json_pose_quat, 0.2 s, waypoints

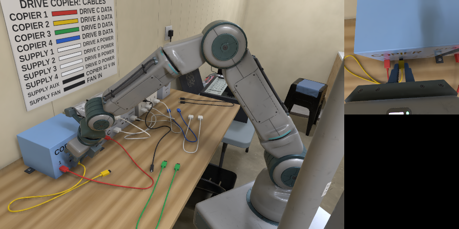R 422 503 41, 39 28 -88, 58 -81 0, 15. Base. Camera -248 565 548, 76 -45 -47, -48 -88 6
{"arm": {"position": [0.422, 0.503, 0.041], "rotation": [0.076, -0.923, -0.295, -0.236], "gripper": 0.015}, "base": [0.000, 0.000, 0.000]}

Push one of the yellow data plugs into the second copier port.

{"arm": {"position": [0.429, 0.508, 0.041], "rotation": [0.077, -0.922, -0.295, -0.237], "gripper": 0.000}}
